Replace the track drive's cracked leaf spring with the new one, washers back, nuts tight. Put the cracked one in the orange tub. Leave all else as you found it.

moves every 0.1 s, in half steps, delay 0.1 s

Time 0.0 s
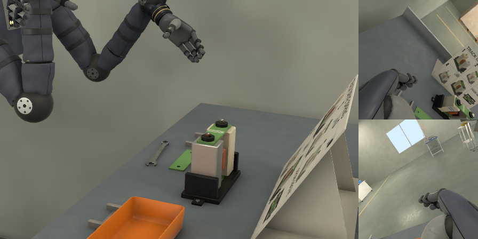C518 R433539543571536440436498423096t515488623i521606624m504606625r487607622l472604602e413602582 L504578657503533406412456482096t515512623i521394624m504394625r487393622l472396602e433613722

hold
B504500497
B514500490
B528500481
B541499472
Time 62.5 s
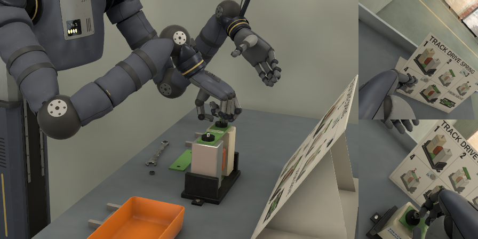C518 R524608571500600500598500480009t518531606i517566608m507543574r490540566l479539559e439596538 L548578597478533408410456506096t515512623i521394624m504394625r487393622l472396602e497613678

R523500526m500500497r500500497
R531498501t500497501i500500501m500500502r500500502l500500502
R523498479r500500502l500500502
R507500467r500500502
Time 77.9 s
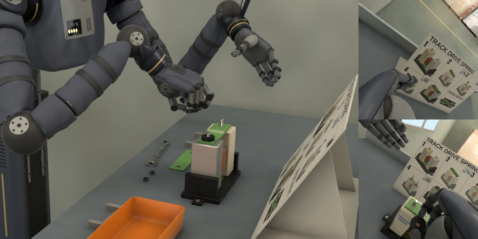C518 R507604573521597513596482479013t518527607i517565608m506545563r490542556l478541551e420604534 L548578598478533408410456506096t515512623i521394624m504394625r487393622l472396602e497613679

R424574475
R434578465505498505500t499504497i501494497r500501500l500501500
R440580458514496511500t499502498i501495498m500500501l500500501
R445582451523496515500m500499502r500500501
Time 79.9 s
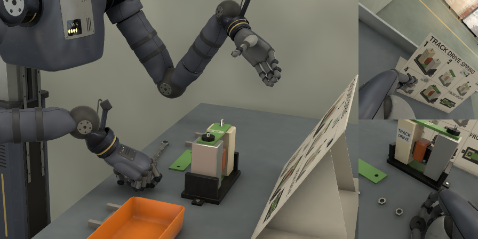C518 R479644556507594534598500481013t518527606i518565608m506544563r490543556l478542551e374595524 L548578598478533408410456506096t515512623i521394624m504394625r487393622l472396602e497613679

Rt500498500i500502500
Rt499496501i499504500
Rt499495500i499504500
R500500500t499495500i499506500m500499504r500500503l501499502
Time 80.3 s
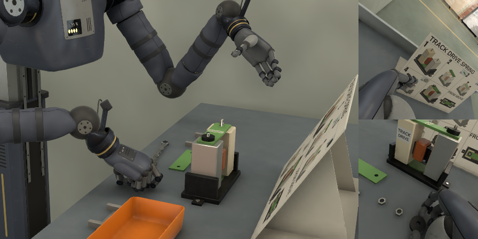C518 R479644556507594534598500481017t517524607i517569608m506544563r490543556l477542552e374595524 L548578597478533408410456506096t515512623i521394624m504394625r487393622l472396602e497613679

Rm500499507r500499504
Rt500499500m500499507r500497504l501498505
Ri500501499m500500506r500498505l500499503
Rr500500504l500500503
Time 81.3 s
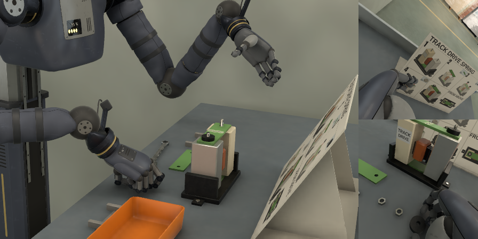C518 R479644556507594534598500481023t517520607i517574607m506543574r490541566l479540559e374595524 L548578597478533408410456506096t515512623i521394624m504394625r487393622l472396602e497613679

R505454505495502497500
R514438511485502493500
R525432518476502489500
R533424520472504486500
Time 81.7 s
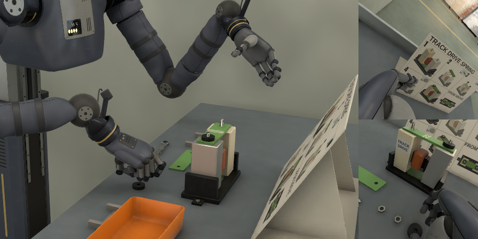C518 R481636557510595529598496480023t517520607i517574607m506543574r490540566l478539559e375595524 L548578597478533408410456506096t515512623i521394624m504394625r487393622l472396602e497613679

R535418518472504486500
R540416513478502487500
R544416506484502490500
R552420495495500497500
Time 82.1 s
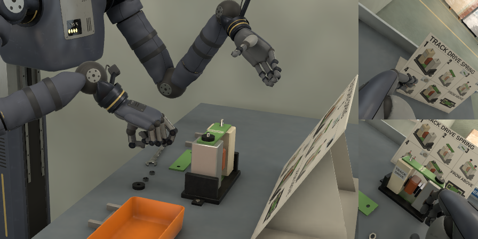C518 R489619560521597510596482480023t517520607i517574607m506543574r490540566l478539559e386600525 L548578598478533408410456506096t515512623i521394624m504394625r487393622l472396602e497613679

R561428485505498503500
R572444473515498507500
R577460466524498511500
R574478463528496514500
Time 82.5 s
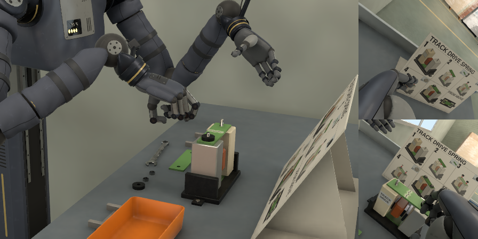C518 R502604557520597512596483480023t517520607i517574607m506543574r490540566l478539559e404598524 L548578598478533408410456506096t515512623i521394624m504394625r487393622l472396602e497613679

R568494462528496514500
R554512471522498511500
R535526481515500507500
R517522489505500503500
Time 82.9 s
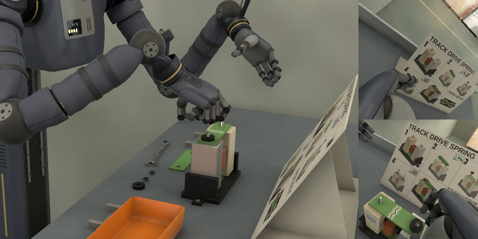C518 R516602550509595531598498480023t517520607i517574607m506543574r490540566l478539559e418594524 L549578597478533408410456506096t515512623i521394624m504394625r487393622l472396602e497613679

hold
R500500500500500500500
hold
R500502500
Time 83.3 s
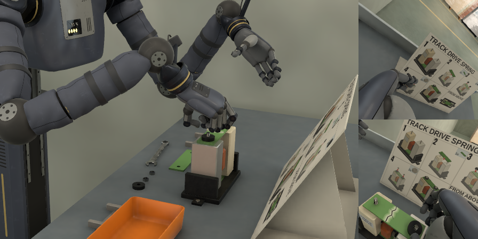C518 R518604549507594534598500481023t517520607i517574607m506543574r490540566l478539559e419594525 L548578597478533408410456506096t515512623i521394624m504394625r487393622l472396602e497613679

R500510500
R500522500
R500528500
R500526500
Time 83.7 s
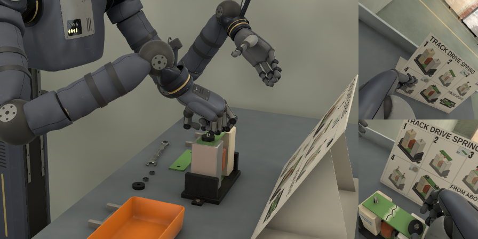C518 R518607549507594534598500481023t517520607i517574607m506543574r490540566l478539559e419595525 L548578598478533408410456506096t515512623i521394624m504394625r487393622l472396602e497613679

R500516500
hold
hold
R500500500
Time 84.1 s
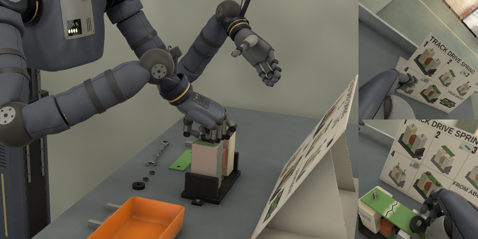C518 R518610549507594534598500481023t517520607i517574607m506543574r490540566l478539559e418597526 L548578598478533408410456506096t515512623i521394624m504394625r487393622l472396602e497613679

Rt500503500i500498500
Rt500505500i500495500
Rt500505500
Ri500495500
Rt500499500i501495500
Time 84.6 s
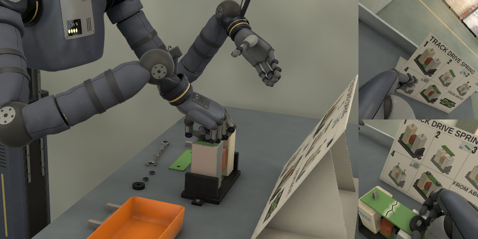C518 R518611549507594534598500481017t517524607i517569607m506543574r490540566l478539559e417597526 L548578597478533408410456506096t515512623i521394624m504394625r487393622l472396602e497613679

Rt500497499i501495500
Rt500498500i500500501
Rt500502499i500499499r500500499
Rt500506499i500496498m500500497r500500497l501501498
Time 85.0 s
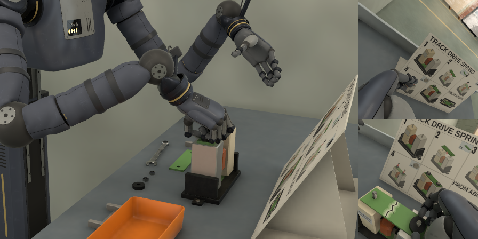C518 R518611549507594534598500481017t517523606i518566608m506543574r490540566l478539559e417597526 L549578597478533408410456506096t515512623i521394624m504394625r487393622l472396602e497613679

Rt501508498i501493497
Rt500504499i500496499m500500497r500500497l501501497
Rm500500497r500500497
Ri501496498m500500497r500500497l500500498
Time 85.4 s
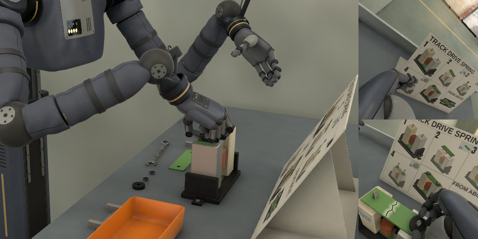C518 R518610549507594534598500481014t517525606i517566608m506543570r490541563l479540557e418596526 L548578597478533408410456506096t515512623i521394624m504394625r487393622l472396602e497613679

Rm500500497r500500497l500500498
hold
Ri501495498m500501498r500501498l500501498
R502496502
R502490502
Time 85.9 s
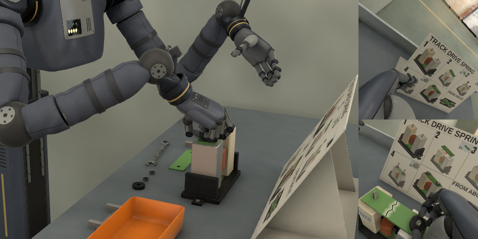C518 R518610549507594534598500480014t517526607i518566607m506544567r490541559l479540554e417596526 L548578597478533408410456506096t515512623i521394624m504394625r487393622l472396602e497613679

R502482502
R500476500
R500470500t501504498i501494498m500500499r499501499l500500499
R500468500498500500500t501506497i501491497m500500498
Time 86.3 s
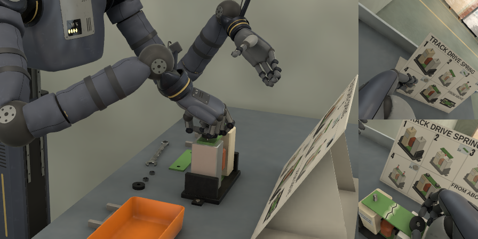C518 R518607549507594534598500480014t517526607i518566608m506544566r490541558l479541553e418595525 L548578597478533408410456506096t515512623i521394624m504394625r487393622l472396602e497613679

R491468504495500497500
R475468509489502493500m500501498r500501498l500501499
R454476512480504489500
R434490518472504486500
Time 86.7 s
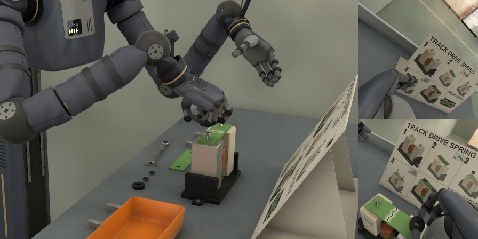C518 R516601550509595530598497480014t518526607i517566608m506545564r490542557l478541552e418594523 L549578597478533408410456506096t515512623i521394624m504394625r487393622l472396602e497613679

R420516521470502485500
R414538520472502486500
R415560512481502492500
R422574501
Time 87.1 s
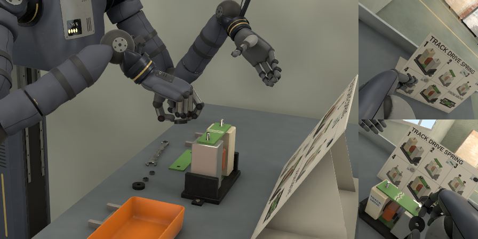C518 R500603553521597509596482480014t518526607i517566608m506545563r490543556l478542551e401596522 L548578598478533408410456506096t515512623i521394624m504394625r487393622l472396602e497613679

R433582489505498505500
R439586478514498509500
R447588470524498513500e421458489
R452586467531496517500
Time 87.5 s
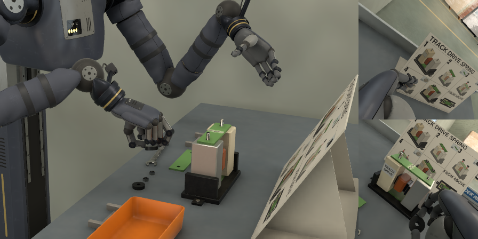C518 R485620551519598511597484480014t518526607i517566608m506545563r490543556l478542551e378595522 L548578598478533408410456506096t515512623i521394624m504394625r487393622l472396602e497613679

R460578467530496515500
R469574473524498511500
R481562484515500507500
R493546494
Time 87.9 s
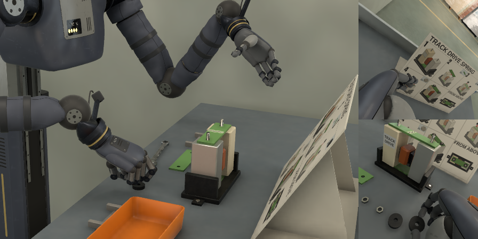C518 R476638545508595531598498480014t518526607i517566608m506545563r490543556l478542551e369587520 L548578597478533408410456506096t515512623i521394624m504394625r487393622l472396602e496613679

R498526500502500500500t499507497
R500510502
hold
hold
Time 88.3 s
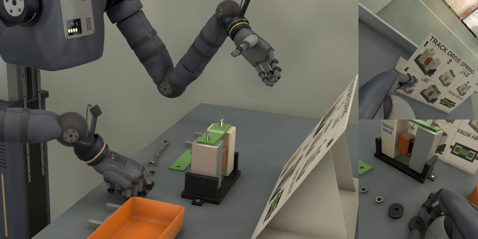C518 R475644545507594534598499480014t518526607i517566608m506545563r490543556l478542551e369588521 L548578598478533408410456506096t515512623i521394624m504394625r487393622l472396602e496613679

R500500500500500500500
hold
hold
hold
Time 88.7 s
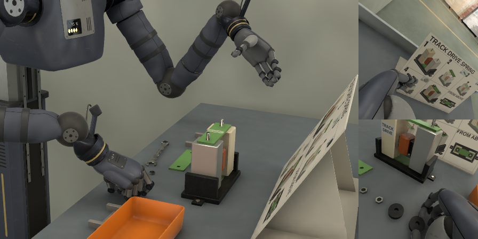C518 R475644545508594534598499480014t517526607i517566608m506545563r490543556l478542551e369588521 L548578598478533408410456506096t515512623i521394624m504394625r487393622l472396602e496613679

Rt499505498i501494498
Rt500501499i500498499
Rt500499500i500501500
Rt500497500i500502500
Rt500496500i500504500
R500500500t499494500i499507500m500499502r500499501l500499501
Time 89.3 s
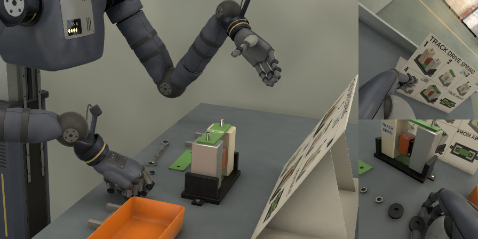C518 R475644545507594534598499480016t517525607i517567608m506545563r490543556l478542551e369588521 L548578597478533408410456506096t515512623i521394624m504394625r487393622l472396602e496613679

Rt499497500m500499505r500500503l500500503
Rm500500506r500499504l500499504
Rm500500506r500498507
Rm500500505l501497504
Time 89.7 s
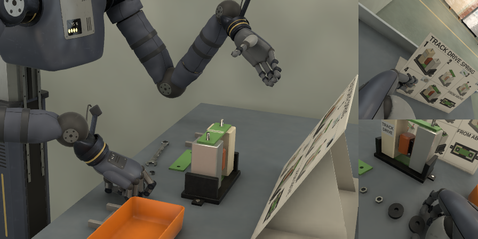C518 R475644545507594534598499480023t516520607i516573608m506544568r490542559l478541554e369588521 L548578597478533408410456506096t515512623i521394624m504394625r487393622l472396602e496613679

Rm500499504r500499504l501498503
Rm500499503r500500502l501499503
Rt500500499
R500496500r500500501
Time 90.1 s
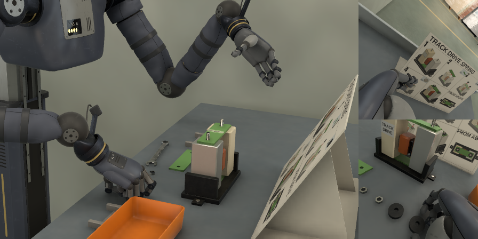C518 R475644545507594534598499480023t516520607i516574608m506543574r490540565l479539559e369588521 L548578597478533408410456506096t515512623i521394624m504394625r487393622l472396602e496613679

R500480500l500500501
R500462502500500502500
R498450502
R500452500
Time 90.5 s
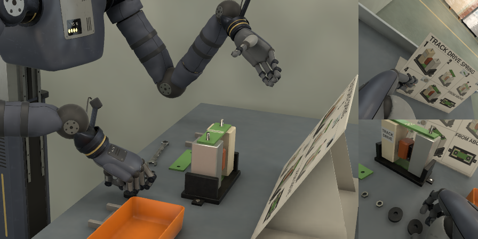C518 R475638545507594534598500480023t516520606i516574608m506543574r490540566l478539560e369586520 L548578597478533408410456506096t515512623i521394624m504394625r487393622l472396602e496613679

R500472500
hold
hold
R500500500
Rt501499502i500501502m500500501
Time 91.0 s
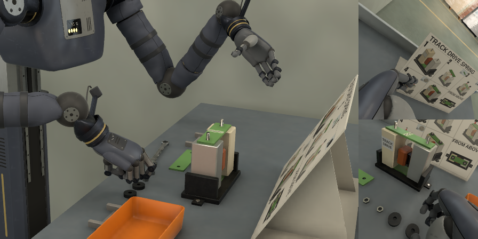C518 R475633545507594534598500480023t516520606i516574608m506543574r490540566l478539560e369584518 L548578597478533408410456506096t515512623i521394624m504394625r487393622l472396602e496613679

Rt501494510i500509511m499502514
Rt501484516i503521516m498517537
Rt499474514i503527512m499540546
Rt501476506i506517505m501551532
Rt499485500i505505500m502539512
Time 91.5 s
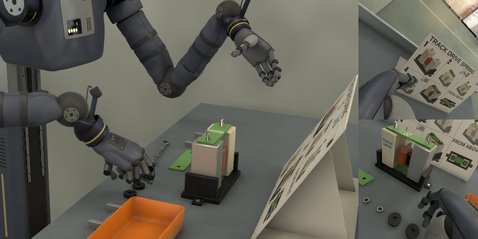C518 R475633545507594534598500480060t517503623i518597625m504561613r490540566l478539560e369584518 L548578597478533408410456506096t515512623i521394624m504394625r487393622l472396602e496613679

Rt498493499i504503499m501525501
Rm500513500
hold
Rt500501500i500499500m500499500
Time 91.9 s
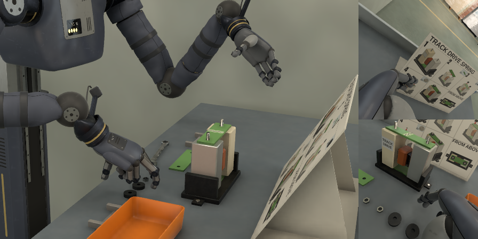C518 R475633545507594534598500480096t515487623i524605624m506605625r490540566l478539560e369584518 L548578597478533408410456506096t515512623i521394624m504394625r487393622l472396602e496613679

R508486508495500497500t500509502i500487502m500489500
R522466519483504492500t500516501i500484501m500488500
R538442531475506490500t500515501i500487500m500488500
R547424539472508490500t500511500i500490500m500488500
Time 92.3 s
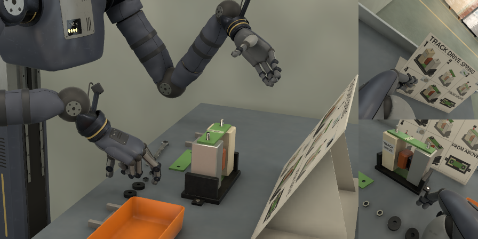C518 R477630546509595528598496479083t515497625i524594626m506597625r490540566l478539560e370586519 L548578597478533408410456506096t515512623i521394624m504394625r487393622l472396602e496613679

R551416540472510488500i500495500m500489500
R553414536474510488500t500505500i500495500m500495500
R558418535479508493500t500504500m500497500
R566422533484508498500t500500499i500499500
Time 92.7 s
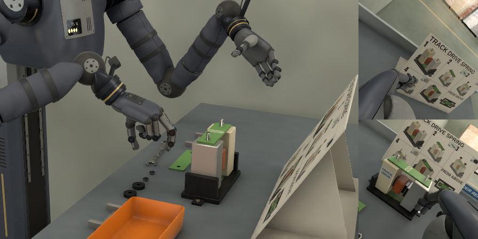C518 R488613553519598508595483475061t515508625i524584625m506584625r490540566l478539560e386596522 L548578598478533408410456506096t515512623i521394624m504394625r487393622l472396602e496613679

R578434528489510504500t500504500i500497500m500496499r500500499l501500499
R591448524493510511500t500501500i500499500m500499500r500501500l501500500
R598470520500510518500r500500501
R602494512503508523500i500501500r500500501
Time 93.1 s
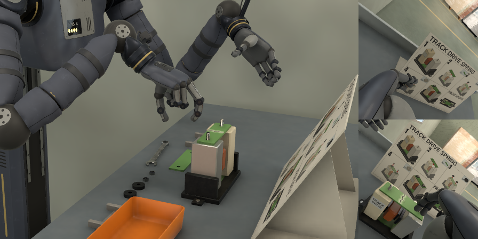C518 R504598559517599498594483469055t515511624i524581625m506581625r490540566l479539559e418597527 L548578597478533408410456506096t515512623i521394624m504394625r487393622l472396602e496613679

R583516506503506521500
R553532502503506515500
R525532497502504509500
R507516497
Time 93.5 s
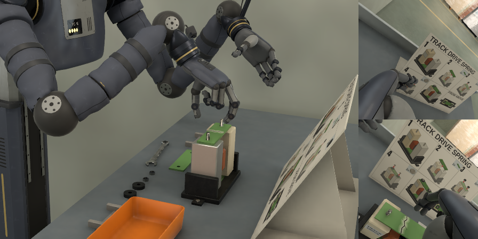C518 R521601561501600500593499464056t515511624i524582625m506582625r490540567l479539560e437593534 L549578598478533408410456506096t515512623i521394624m504394625r487393622l472396602e496613679

hold
hold
R500504500
R500516500
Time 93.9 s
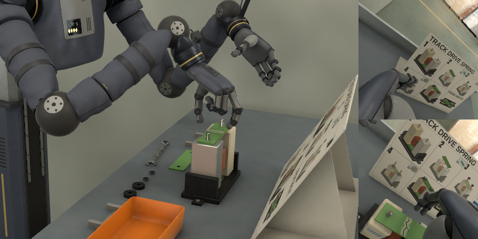C518 R522603561500600500593500464056t515511624i524582625m506582625r490540567l479539560e438593535 L548578597478533408410456506096t515512623i521394624m504394625r487393622l472396602e496613679

R500528500t500501500
R500532500
R500528500498500498500
R500518500
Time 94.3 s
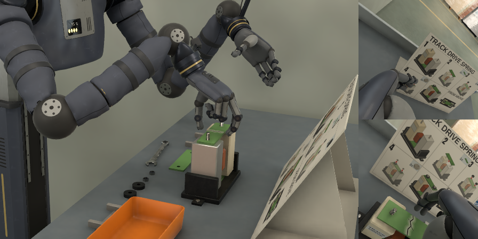C518 R523607561500600500593500464055t515511624i524582625m506582625r490540567l479539560e436595535 L548578597478533408410456506096t515512623i521394624m504394625r487393622l472396602e496613679

hold
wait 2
Rt500505500i500495500m500495500
hold
Rt500505500i500495500m500495500
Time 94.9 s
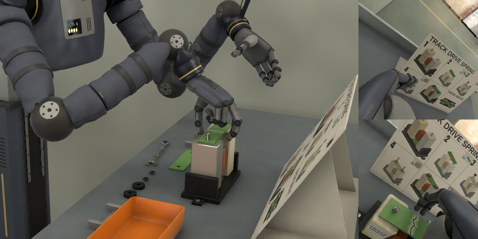C518 R523610561501600500593499464053t515513624i524581625m506581625r490540567l479539560e435596536 L548578598478533408410456506096t515512623i521394624m504394625r487393622l472396602e496613679

Rt500504500i500495500m500495500
Rt500504500i500495500m500495500
Rt500504500i500495500m500495500
Rt500504500i500495500m500495500
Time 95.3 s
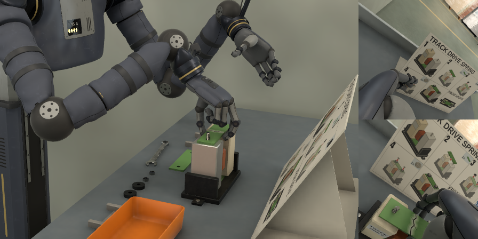C518 R523610561501600500593499464040t515518624i524574625m506573625r490540567l479539560e435596536 L548578598478533408410456506096t515512623i521394624m504394625r487393622l472396602e496613679

Rt500499500i500495500m500499500
Rt500505499i500498499m500498499r500500499
Rt500511498i499497499m500496498r500500497l500500498
Rt501516497i499494499m500493498
Ri499494499r500500497l501500497
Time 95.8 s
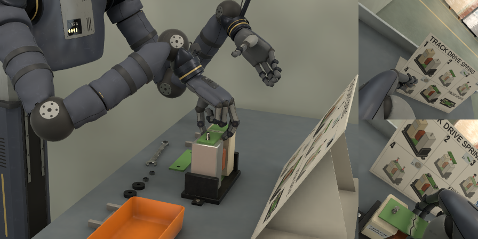C518 R523610561501600500593499464036t515520624i524571625m506571625r490540565l479539559e435596536 L549578597478533408410456506096t515512623i521394624m504394625r487393622l472396602e496613679

Rt501515497i499492498m500492498r500500497
Rr500500497l501501497
Rr500500497
hold
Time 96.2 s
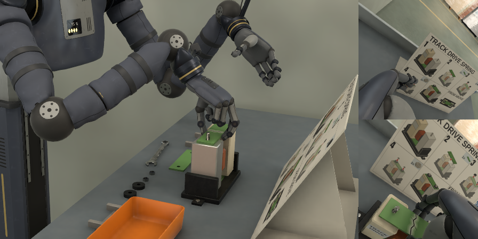C518 R523610561501600500593499464035t515520624i523570625m506571625r490540561l480539555e435596536 L549578597478533408410456506096t515512623i521394624m504394625r487393622l472396602e496613679

Ri500493499r500501497l500500498
R500496500
R500490500
R500482500r500501498l500501499
R500476500
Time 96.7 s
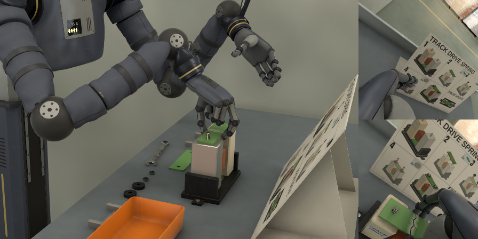C518 R523609561501600500593499463035t515520624i524571625m506571625r490541558l479540553e435596535 L548578597478533408410456506096t515512623i521394624m504394625r487393622l472396602e496613679

R500468502
R498464502r499501499l500501499
R493460492e505480485
R482458478497500495500
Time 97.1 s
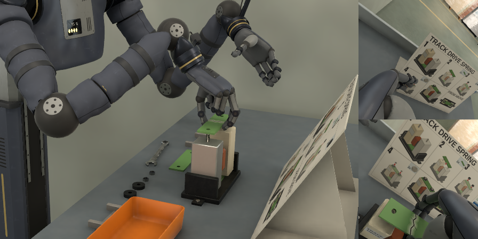C518 R522603561501600500593499464035t515520624i524571625m506571625r490542557l479541552e438593535 L548578597478533408410456506096t515512623i521394624m504394625r487393622l472396602e496613679

R465460455494500489500
R449470435491500484500
R439480423492500482500
R436488418491500484500
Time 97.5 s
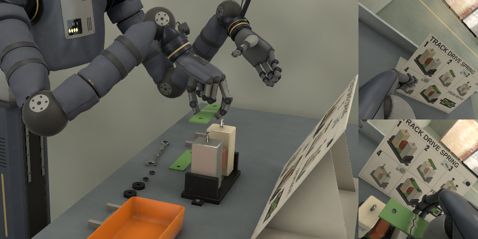C518 R516595552508600496593490464035t515520624i524571625m506571625r490542556l478542551e430591528 L549578598478533408410456506096t515512623i521394624m504394625r487393622l472396602e496613679

R441498417491500486500
R445508416492500490500
R447518415493500496500
R449526415494502501500
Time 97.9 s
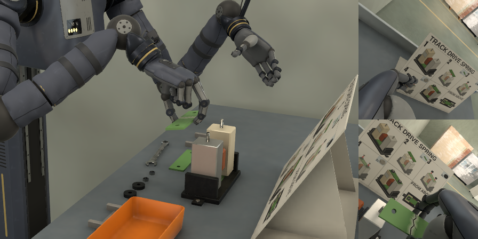C518 R504594534519598489591478465035t515520624i524571625m506571625r490542556l478542551e407591519 L548578597478533408410456506096t515512623i521394624m504394625r487393622l472396602e496613679

R453534416495502505500
R459540417496502507500e428468484
R463544418497500512500e442468485
R465548418498500516500
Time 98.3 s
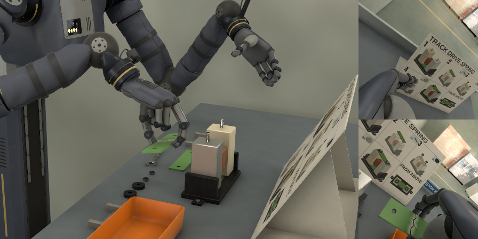C518 R493601515516598485591479465035t515520624i524571625m506571625r490542556l478542551e389586515 L548578597478533408410456506096t515512623i521394624m504394625r487393622l472396602e496613679

R467550419500502518500
R470550422500502520500
R474544431500502520500
R480534444500502516500
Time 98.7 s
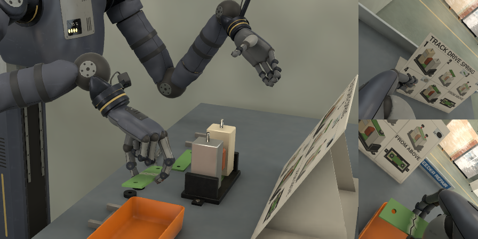C518 R486612498503599485593492464035t515520624i524571625m506571625r490542556l478542551e383581513 L548578597478533408410456506096t515512623i521394624m504394625r487393622l472396602e496613679

R485520464500500510500
R493508486
R498500498
hold
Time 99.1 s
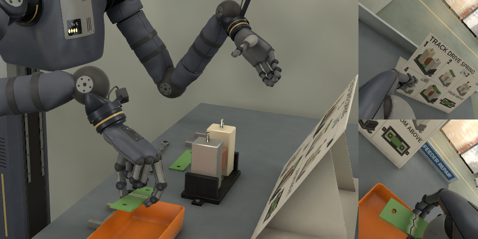C518 R482617489495599485593500464035t515520624i524571625m506571625r490542556l478542551e383580512 L548578597478533408410456506096t515512623i521394624m504394625r487393622l472396602e496613679

hold
hold
R501520504t502515497r500501499
R502542509
R502554511502502500500
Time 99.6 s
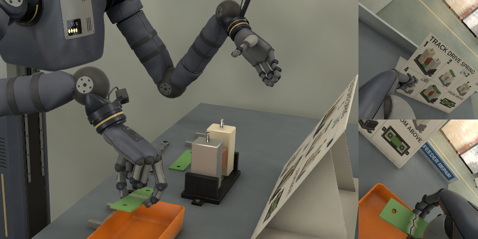C518 R483618490495599485593499464035t515520624i524571626m506571625r490543556l478542551e383581512 L548578597478533408410456506096t515512623i521394624m504394625r487393622l472396602e496613679

R503556507
R501556504
R500554502
R500544502
